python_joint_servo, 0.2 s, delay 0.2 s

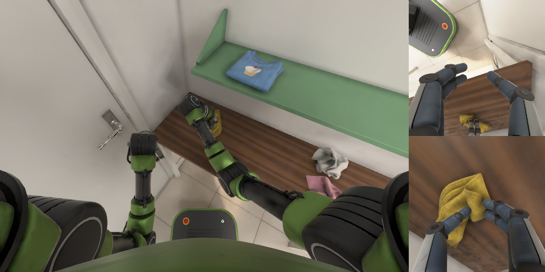R joints -32 28 82 -48 -110 -99, 582 -18 834, 4 -8 -100, -39 92 -9, 21, tips 0 -19 146, 12 18 147, -12 20 146. L joints -6 -10 140 -22 -92 -148, 412 227 877, 7 -4 -100, 83 55 4, 34, tips 0 26 145, 12 -25 146, -12 -25 146. Torso joints 540. Base. Camera 102 1 1531, 52 0 -85, 0 -100 0
right.servo_j([-0.551, 0.490, 1.429, -0.838, -1.913, -1.724])
right.gripper.move(0.021)
right.move_thumb(0.000, -0.019, 0.146)
right.move_index(0.012, 0.018, 0.147)
right.move_middle(-0.012, 0.020, 0.146)
left.servo_j([-0.096, -0.183, 2.451, -0.389, -1.614, -2.585])
left.gripper.move(0.034)
left.move_thumb(0.000, 0.026, 0.145)
left.move_index(0.012, -0.025, 0.146)
left.move_middle(-0.012, -0.025, 0.146)
torso.move(0.540)
base.move(0.000, 0.000, 0.000)

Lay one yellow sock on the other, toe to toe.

right.servo_j([-0.537, 0.488, 1.434, -0.838, -1.905, -1.736])
right.gripper.move(0.007)
right.move_thumb(0.000, -0.011, 0.146)
right.move_index(0.012, 0.011, 0.147)
right.move_middle(-0.012, 0.014, 0.146)
left.move_thumb(0.000, 0.027, 0.145)
base.move(0.000, 0.000, 0.001)
